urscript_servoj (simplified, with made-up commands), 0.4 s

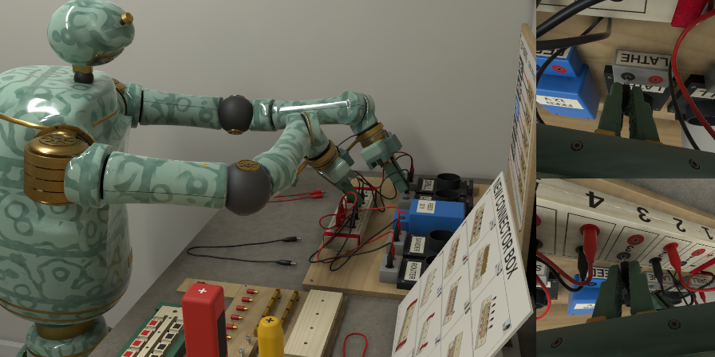R joints 92 6 -81 76 76 -89 82, 654 39 70, 56 14 -82, -26 97 -1, 10. L joints 90 9 -58 39 83 -75 14, 778 106 69, 49 -29 -82, 51 86 0, 9. Torso joints 240. Base. Camera 382 -1311 625, 6 94 -34, 100 -7 -3
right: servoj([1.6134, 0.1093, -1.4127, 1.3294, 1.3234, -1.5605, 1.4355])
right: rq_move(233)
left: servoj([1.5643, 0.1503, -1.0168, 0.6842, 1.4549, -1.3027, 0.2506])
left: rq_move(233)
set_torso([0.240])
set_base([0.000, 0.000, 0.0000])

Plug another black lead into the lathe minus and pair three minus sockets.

right: servoj([1.6041, 0.1072, -1.4165, 1.3224, 1.3140, -1.5505, 1.4304])
right: rq_move(254)
left: servoj([1.5536, 0.1413, -1.0165, 0.6636, 1.4455, -1.2802, 0.2310])
left: rq_move(255)
